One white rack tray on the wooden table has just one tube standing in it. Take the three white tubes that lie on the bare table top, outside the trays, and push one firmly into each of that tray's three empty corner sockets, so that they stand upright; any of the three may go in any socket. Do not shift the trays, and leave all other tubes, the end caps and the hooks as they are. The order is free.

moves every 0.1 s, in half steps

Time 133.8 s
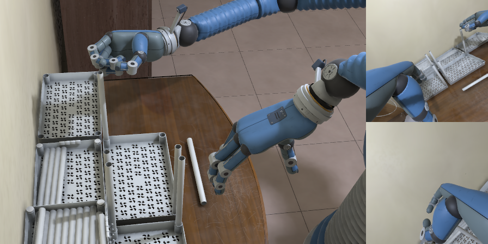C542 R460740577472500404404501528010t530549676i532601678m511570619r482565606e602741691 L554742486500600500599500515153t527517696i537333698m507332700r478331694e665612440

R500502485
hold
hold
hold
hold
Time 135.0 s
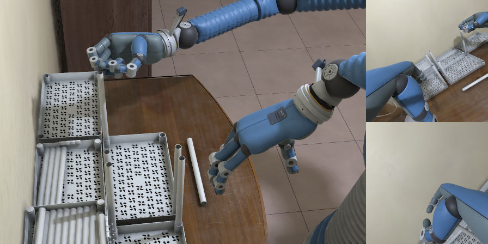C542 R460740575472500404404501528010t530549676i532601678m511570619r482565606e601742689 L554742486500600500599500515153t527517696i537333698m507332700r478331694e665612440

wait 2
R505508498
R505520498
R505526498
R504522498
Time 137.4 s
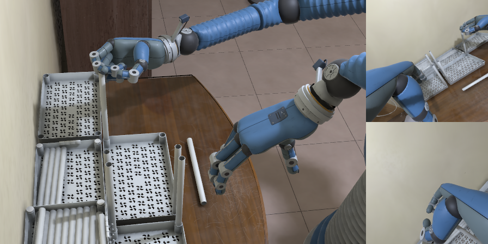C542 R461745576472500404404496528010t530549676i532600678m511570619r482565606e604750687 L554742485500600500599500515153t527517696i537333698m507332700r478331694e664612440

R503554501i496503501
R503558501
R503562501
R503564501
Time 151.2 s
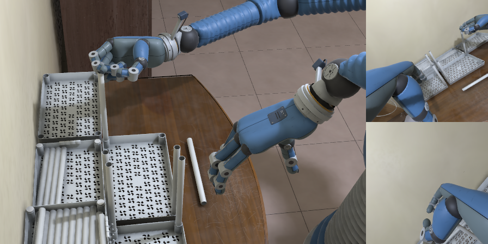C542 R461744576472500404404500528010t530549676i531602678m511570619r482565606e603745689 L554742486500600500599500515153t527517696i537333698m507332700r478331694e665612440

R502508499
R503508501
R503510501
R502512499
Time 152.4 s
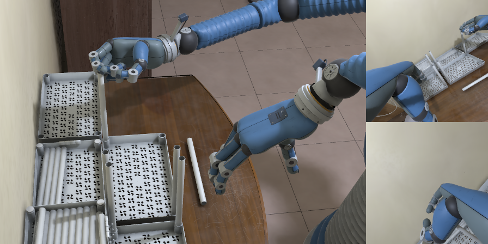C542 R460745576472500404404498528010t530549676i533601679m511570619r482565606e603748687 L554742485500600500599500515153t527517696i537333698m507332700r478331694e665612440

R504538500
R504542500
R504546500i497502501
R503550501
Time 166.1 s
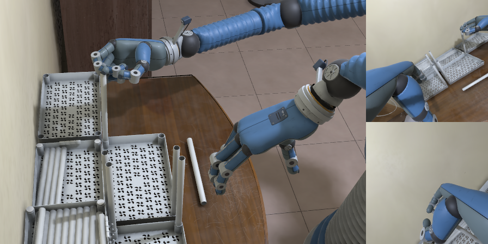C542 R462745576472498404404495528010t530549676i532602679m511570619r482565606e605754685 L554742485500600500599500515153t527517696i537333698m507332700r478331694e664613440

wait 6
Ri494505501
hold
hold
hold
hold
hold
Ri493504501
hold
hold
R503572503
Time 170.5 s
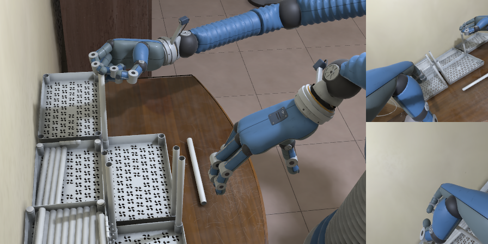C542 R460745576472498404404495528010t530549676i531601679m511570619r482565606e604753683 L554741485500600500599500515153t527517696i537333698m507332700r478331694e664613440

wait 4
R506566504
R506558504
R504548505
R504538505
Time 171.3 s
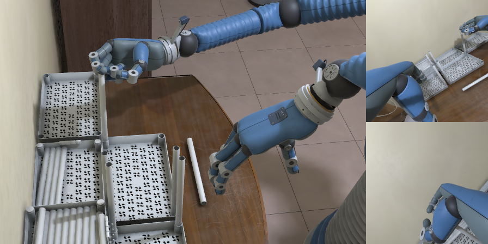C542 R460745576472499404404496528010t530549676i531601679m511570619r482565606e604752684 L554742485500600500599500515153t527517696i537333698m507332700r478331694e664613440

R504528505
R503518503
R505508502
R505500502i494503500
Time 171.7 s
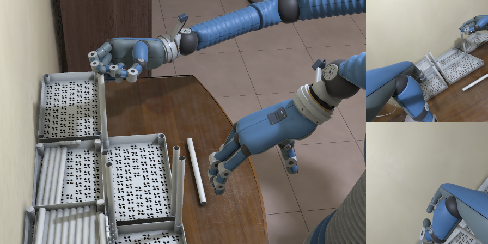C542 R460744576472499404404499528011t530549676i531603679m511570619r482565606e603749687 L554742485500600500599500515153t527517696i537333698m507332700r478331694e664612440

R505492502i494502500
R505484502
R503480503i495500499
R505478506i495499499
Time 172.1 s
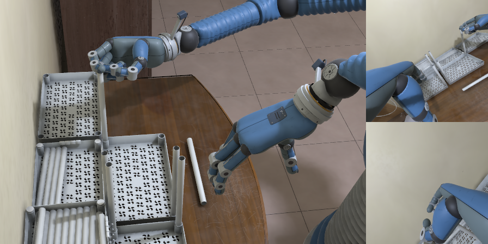C542 R460743577471498404404503529012t530549676i531605680m511570619r482565606e603745689 L554742486500600500599500515153t527517696i537333698m507332700r478331694e665612440

R509480520i497498498
R514492535i500497499
R513520549499500498500
R510550555
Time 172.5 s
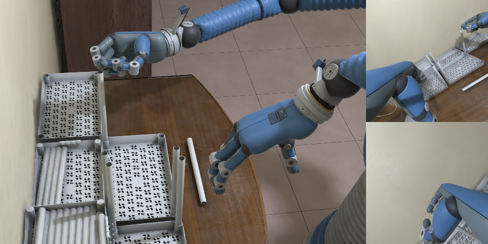C542 R461742581471498404404504529011t530549676i531603679m511570619r482565606e604743693 L554741486500600500599500515153t527517696i537333698m507332700r478331694e665612440

R498584543498498495500
R485606525497498493500
R474614510496498491500
R472610497496500491500
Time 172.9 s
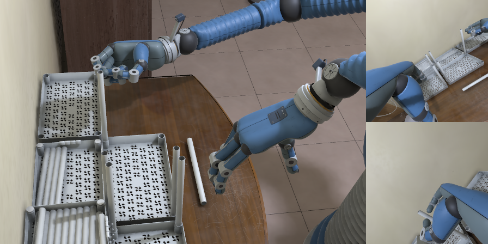C542 R460757587473498404404507527011t530549676i531603679m511570619r482565606e607752690 L554741486500600500599500515153t527517696i537333698m507332700r478331694e665612440

R475594494
R482574490498504495500 L504498498
R488552488
R494534487
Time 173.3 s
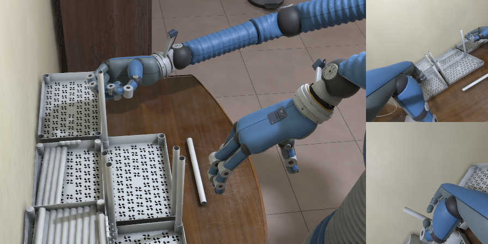C542 R456770586473497404404511527011t530549676i531603679m511570619r482565606e606760681 L554742486500600500599500515153t527517696i537333698m507332700r478331694e665612440

R498518490
hold
hold
R502496499502500499500
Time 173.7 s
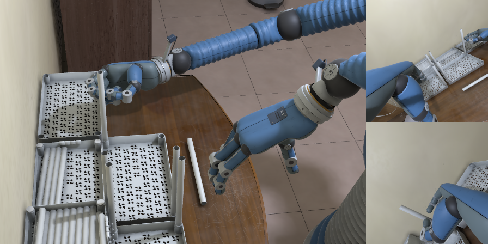C542 R455773585472497404405511528011t530549676i531603679m511570619r482565606e606761678 L554742485500600500599500515153t527517696i537333698m507332700r478331694e665612440

hold
hold
hold
hold
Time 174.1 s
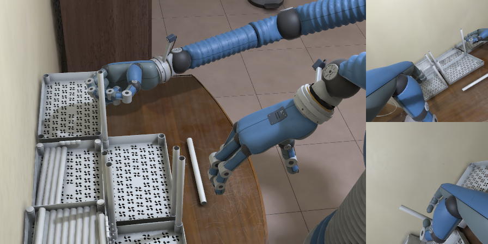C542 R455773585472498404405512528011t530549676i531603679m511570619r482565606e606760679 L554742485500600500599500515153t527517696i537333698m507332700r478331694e665612440

hold
hold
R503496501
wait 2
R499490498503500503500
R496486495505500506500
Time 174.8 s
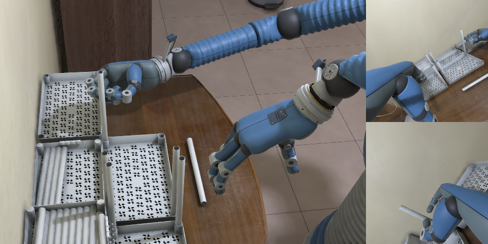C542 R455773585472498404405511528011t530549676i531603679m511570619r482565606e606760679 L554742486500600500599500515153t527517696i537333698m507332700r478331694e665612440

R492484486
R491490476504500505500
R493494470
R495496469
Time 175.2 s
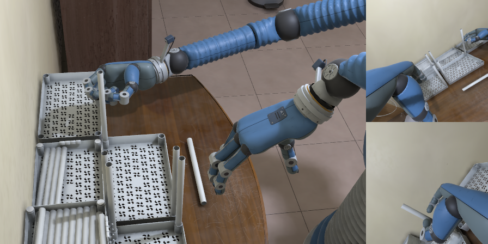C542 R453772582472500404404508528011t530549676i531603679m511570619r482565606e604760676 L554742485500600500599500515153t527517696i537333698m507332700r478331694e665612440

R495494476
R497494484
hold
hold
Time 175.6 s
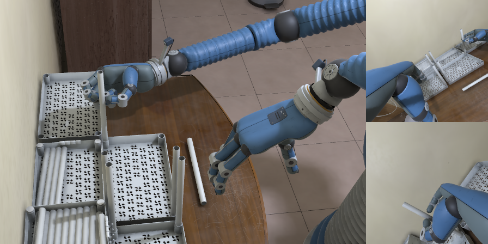C542 R452772579472500404404508528011t530549676i531603679m511570619r482565606e603760674 L554742485500600500599500515153t527517696i537333698m507332700r478331694e665612440

hold
R504496498
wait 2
Rt500503500i501494500
hold
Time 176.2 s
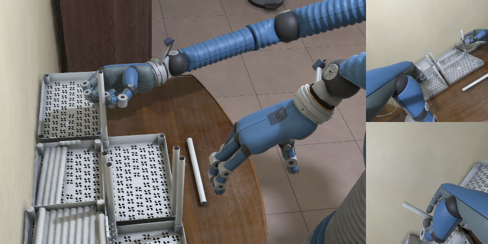C542 R452772579472500404404508528008t530550676i532599679m511570619r482565606e603760674 L554742485500600500599500515153t527517696i537333698m507332700r478331694e665612440

Ri501494500
Rt500503500i501494500
Ri500494500
Rt499503500i500494500
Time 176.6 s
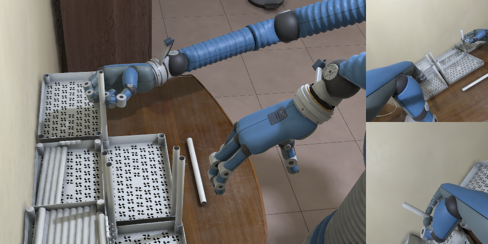C542 R452772579472500404404508528002t530553676i532593679m511570619r482565606e603760674 L554742485500600500599500515153t527517696i537333698m507332700r478331694e665612440

Rt500499500i500499499
Rt500505497i501494496m500500498r500500498
Rt501511495i502488493m500500495r500500495
Rt502516493i503485492m500499495
Rt502515494m500500495r500500495
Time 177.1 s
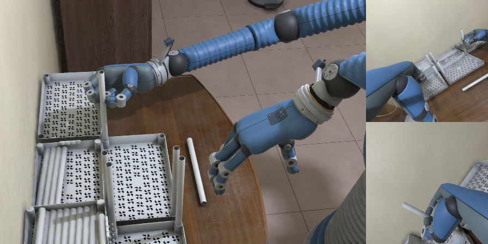C542 R452772579472500404404508528000t530555675i533590678m511569615r482565602e603760673 L554742485500600500599500515153t527517696i537333698m507332700r478331694e665612440

Rt502516494i503485493m500500495r500500495
Rm500500495r500501495
Rm500500495r500501496
Rm500500495r500501496
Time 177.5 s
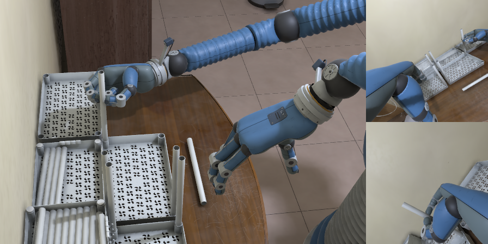C542 R452772579472500404404508528000t530555675i533590678m511569609r482565597e603760674 L554742485500600500599500515153t527517696i537333698m507332700r478331694e665612440

Rm500500495r500501496
Rm500501496r500501496
hold
R502492499m500502498r500502498
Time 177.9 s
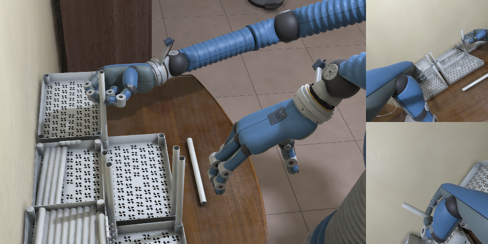C542 R452772579472500404404508528000t530555675i533590678m511570603r481567591e603760674 L554742485500600500599500515153t527517696i537333698m507332700r478331694e665612440

R502490499
R502488499
R504488500
R504488500
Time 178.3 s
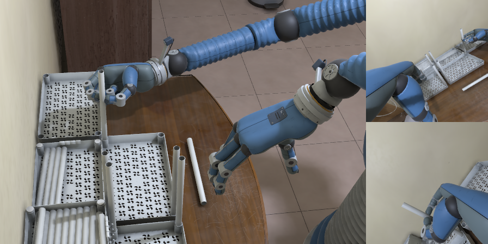C542 R452771579472500404404508528000t530555675i533590678m511572602r481569590e603759674 L554742485500600500599500515153t527517696i537333698m507332700r478331694e665612440

hold
hold
R502494499500500500500
hold
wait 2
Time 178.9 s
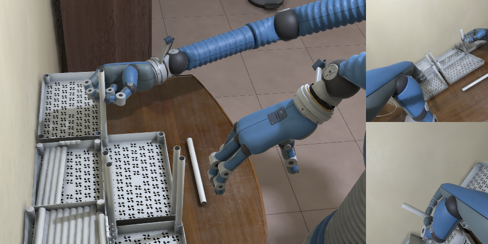C542 R452770579472500404404508528000t530555675i533590678m511572602r481569590e603759674 L554742485500600500599500515153t527517696i537333698m507332700r478331694e665612440

R503498501
R502500499
R500500500501500497500
R498498496
R497496493505500496500
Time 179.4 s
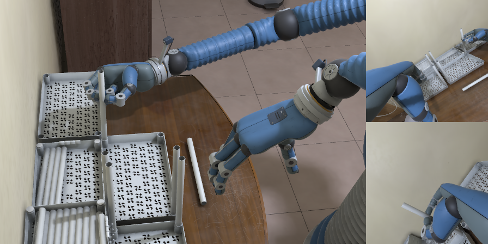C542 R452771579472500404404509528000t530555675i533590678m511572602r481569590e603758674 L554742485500600500599500515153t527517696i537333698m507332700r478331694e665612440

R498494490507500497500
R505494487510500502500
R512492488510500507500
R520496491505500511500
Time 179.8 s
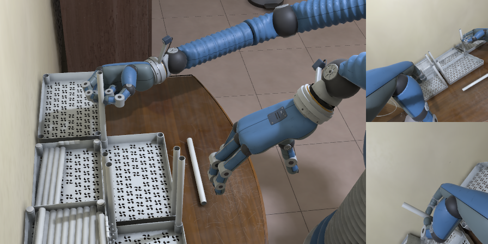C542 R452771577472504404404508528000t530555675i533590678m511572602r481569590e601756675 L554742485500600500599500515153t527517696i537333698m507332700r478331694e665612440

R522496499500500513500
R519498509492500512500
R513500518488500508500
R504500523484500503500
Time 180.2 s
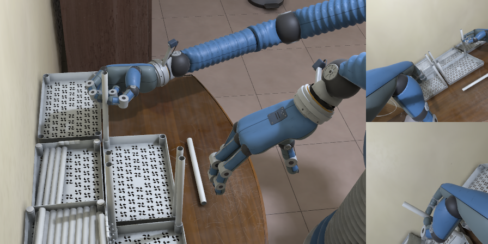C542 R454771577472502404404503528000t530555675i533590678m511572602r481569590e605762674 L554742485500600500599500515153t527517696i537333698m507332700r478331694e665612440

R497498523483500497500
R490496516486500493500
R484494509492500488500
R481492502498500486500
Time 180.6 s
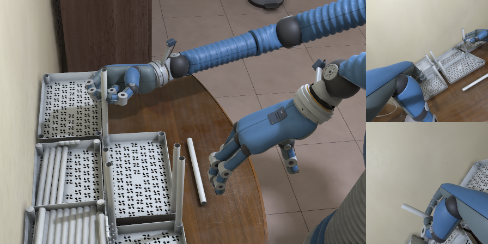C542 R453771581472494404404508528000t530555675i533590678m511572602r481569590e605764672 L554742485500600500599500515153t527517696i537333698m507332700r478331694e665612440

R481492493505500487500
R486492489510500489500
R493494484515500493500t504516494m500500499
R502492479516500497500
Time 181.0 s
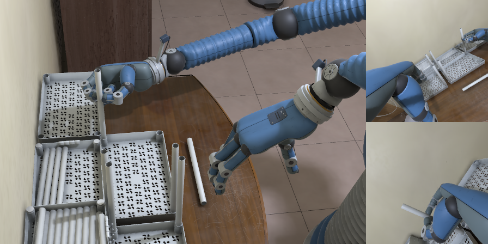C542 R450771580472499404405513528000t529555675i533590678m511572602r481569590e601756674 L554742485500600500599500515153t527517696i537333698m507332700r478331694e665612440

R508494479517500503500
R516494482513500509500
R522496486508500514500
R524496495502500514500
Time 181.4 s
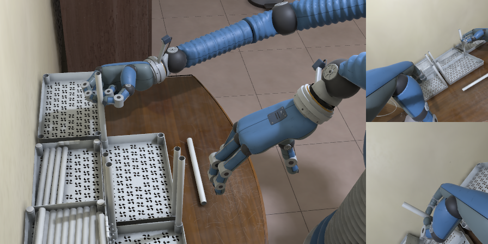C542 R451771577471505404405508529000t530556675i533590678m511572601r481569590e601754676 L554742485500600500599500515153t527517696i537333698m507332700r478331694e665612440

R524496504496498515500
R519496513490498511500
R514498520486498508500
R504500523484500503500
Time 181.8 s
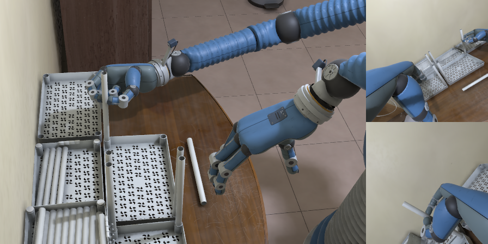C542 R454771578472501404404503528000t531555676i533590678m511572601r481569590e605762674 L554742485500600500599500515153t527517696i537333698m507332700r478331694e665612440

R497498521484500499500
R490496511488500492500
R486494504495500489500
R487492495501500488500
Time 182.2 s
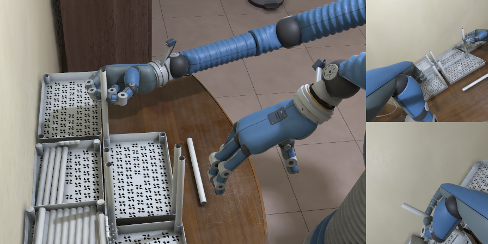C542 R453771581472495404404507527000t530555676i533590678m511572601r481569590e605764672 L554742485500600500599500515153t527517696i537333698m507332700r478331694e665612440

R491492491507502492500
R498492492
R506494493507502501500
R508494494505500502500
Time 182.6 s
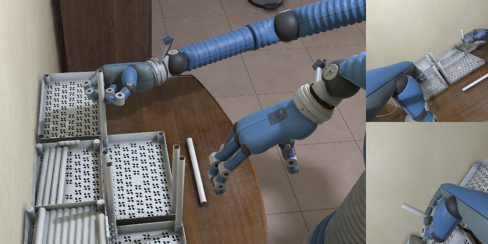C542 R452771579471499404405510528000t530556676i533590678m511572601r481569590e603760674 L554742485500600500599500515153t527517696i537333698m507332700r478331694e665612440

hold
R504496498
hold
hold
Li500499500
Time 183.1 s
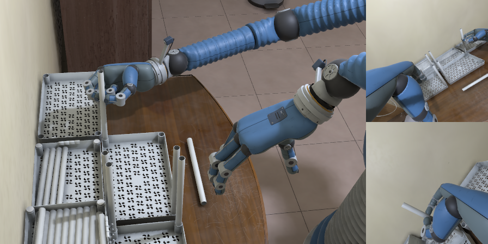C542 R452771579472500404404508528000t530556676i533590678m511572601r481569590e603759674 L554742485500600500599500515153t527517696i537333698m507332700r478331694e665612440

Lt528486503i501489496m500495500r500499500
Lt576439495i504468484m500474495r499488496
Lt593392467i508449467m500451485r496466486
Lt557364436i508452463m501439470r494458479
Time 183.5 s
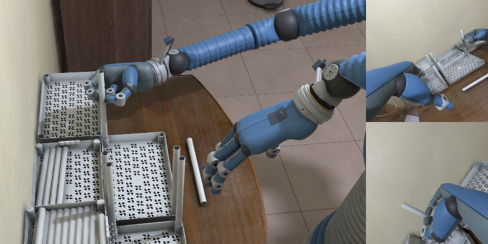C542 R452771579472500404404508528000t530556676i533590678m511572601r481569590e603759674 L554742485500600500599500515142t585481697i540312689m507314697r477323691e665612440

Lt491377429m501459476r494462476
Lt464425455i502487487m501481485r495472476
Lt477475487i501494493m500490490r498489490
Lt492501504i496509508m499505504r499500500
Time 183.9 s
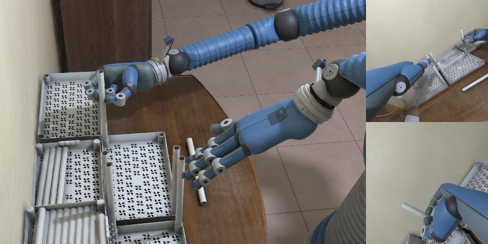C542 R452771579472500404404508528000t530556676i533590678m511572601r481569590e603759674 L554742485500600500599500515044t599338620i546276661m508260668r470273660e665612440

Lt496522516i486557537m498559531r501534523
Lt482542520i485608540m500639515r506613523
Lt464560511i492620520m503648454r511649468
Lt448567492i499578501m504596427r510612425
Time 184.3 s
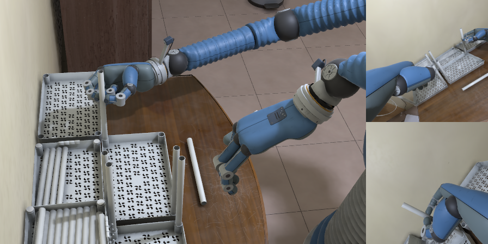C542 R452771579472500404404508528000t530556676i533590678m511572601r481569590e603759674 L554742485501600500599499515000t585370641i530363705m507370695r474359691e665612440

Lt461547487r506542428
Lt480523492i500506499
Lt491504493i501505499m501502490r500500489
L501498502t498503498i501504499m500500492
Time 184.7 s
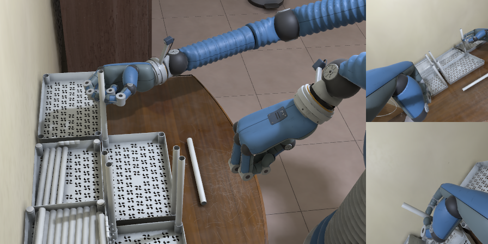C542 R452771579472500404404508528000t530556676i533590678m511572601r481569590e603759674 L554742485500600500599500515000t540427631i531417700m510430625r482435608e665612440

L500500513t498503498i501503499m500500495
L496502530t498501498i501505498
L489508558t498500498i500504499
L481512583499502503500e436504562
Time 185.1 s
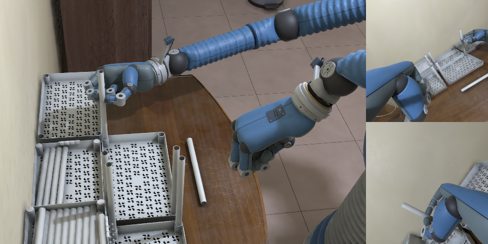C542 R452771579472500404404508528000t530556676i533590678m511572601r481569590e603759674 L553742489500600500599500515000t538430629i532422698m510430620r482435606e663612443

L471516610501504506500i500502500e425508576
L464522624501508511500i500501500e418514581
L457526632501512517500e414522581
L452530630502516519500
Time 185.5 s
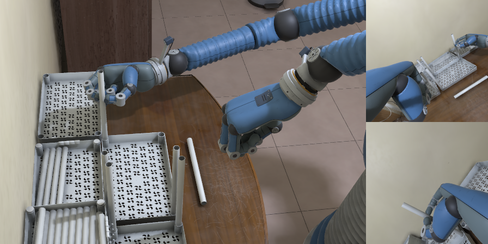C542 R452771579471500404405509528000t530556676i533590678m511572601r481569590e603759674 L547746507497600500599503512000t537430629i532423698m510430620r482435606e652612456

L444534627504518523500
L437536621504518523500
L427540615505518524500
L419542607504516523500
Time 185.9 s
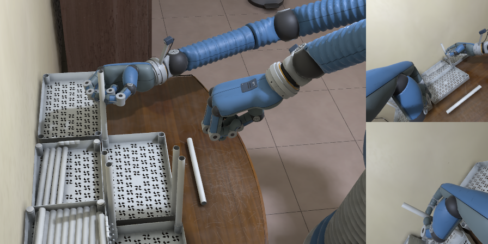C542 R452771579471500404405509529000t530556676i533590678m511572601r481569590e603759674 L537752527486599500599514503000t537430629i532423698m510430620r482435606e639618466

L411546598505516524500
L405550592505516524500
L399554577505518524500
L393558569505518524500
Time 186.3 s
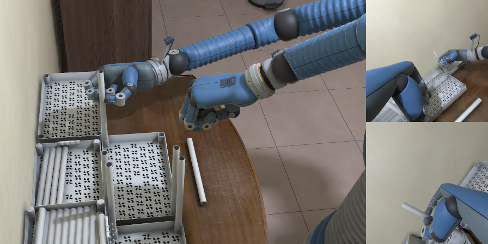C542 R452771579471500404405509529000t530556676i533590678m511572601r481569590e603759675 L523759541477597502597523495000t537430629i532423698m510430620r482435606e624632472

L389562555505518524500
L387566547505516526500e417644505
Rt504516493i502485493 L384570535505516526500
L384574525505516526500
